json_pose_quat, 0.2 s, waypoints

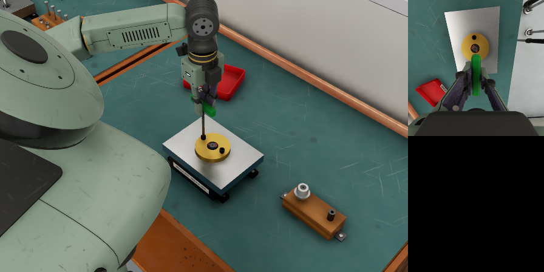R 603 5 195, 0 0 -100, -94 34 0, 14. Base. Camera -151 -450 1006, 60 36 -72, 51 -86 -1
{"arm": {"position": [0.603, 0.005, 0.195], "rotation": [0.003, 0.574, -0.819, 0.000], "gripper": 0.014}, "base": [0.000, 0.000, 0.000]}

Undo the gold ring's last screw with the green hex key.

{"arm": {"position": [0.603, 0.004, 0.196], "rotation": [0.003, 0.751, -0.661, 0.000], "gripper": 0.000}}
